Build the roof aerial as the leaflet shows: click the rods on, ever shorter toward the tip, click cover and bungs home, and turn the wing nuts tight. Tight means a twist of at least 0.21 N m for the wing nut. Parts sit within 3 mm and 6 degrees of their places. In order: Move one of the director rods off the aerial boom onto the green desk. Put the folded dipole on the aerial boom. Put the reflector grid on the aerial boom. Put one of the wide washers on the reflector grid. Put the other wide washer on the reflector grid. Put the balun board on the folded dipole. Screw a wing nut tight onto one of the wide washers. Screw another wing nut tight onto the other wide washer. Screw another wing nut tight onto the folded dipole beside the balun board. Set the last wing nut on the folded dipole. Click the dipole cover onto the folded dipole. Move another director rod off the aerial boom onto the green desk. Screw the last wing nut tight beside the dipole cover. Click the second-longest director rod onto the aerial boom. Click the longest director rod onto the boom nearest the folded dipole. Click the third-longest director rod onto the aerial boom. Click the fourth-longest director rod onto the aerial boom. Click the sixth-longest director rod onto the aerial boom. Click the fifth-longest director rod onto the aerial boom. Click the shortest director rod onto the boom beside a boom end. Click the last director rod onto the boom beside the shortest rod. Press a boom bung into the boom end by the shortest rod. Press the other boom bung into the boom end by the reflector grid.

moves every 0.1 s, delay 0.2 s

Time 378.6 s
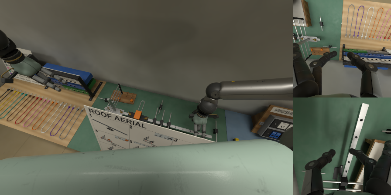C559 R578674305508599493493493400035t500473645i523602630m500526646r477602629e628559290 L373609336500600500404500527026t500523644i523398629m500479647r477398629e363526264

R532504499499538498500e511497481
R532505499499538498500e510497482
R532505499498538498500
R532504499498537499500
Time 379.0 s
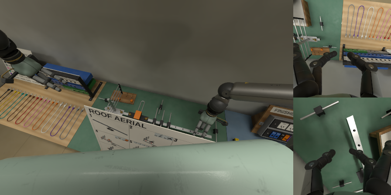C559 R592676305506599487439494421036t500473645i523602629m500526646r477602629e634559280 L373610336500600500404500527026t500523644i523398629m500479647r477398629e363527265

R533505499498538499500
R533506499498538499500
R534507498497537500500
R535508498498535500500
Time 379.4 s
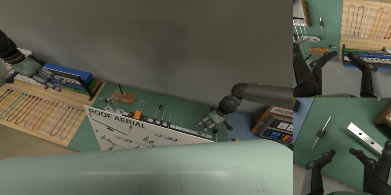C559 R606678304499598483406493467036t500473645i523602629m500526646r477602629e638559272 L373610336500600500404500527026t500523644i523398629m500479647r477398629e363527265

R537510497498530500500
R537513497499523500500
R529518497499513500500
R519522495500506500500e496508512
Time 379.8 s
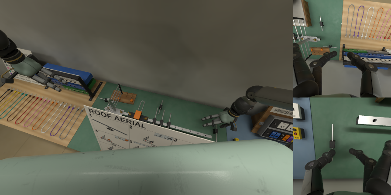C559 R621682304489598482402493519036t500473645i523602629m500526646r477602629e640559266 L373609336500600500404500527026t500523644i523398629m500479647r477398629e363526265

R508521496
R501516497
R498509497
hold
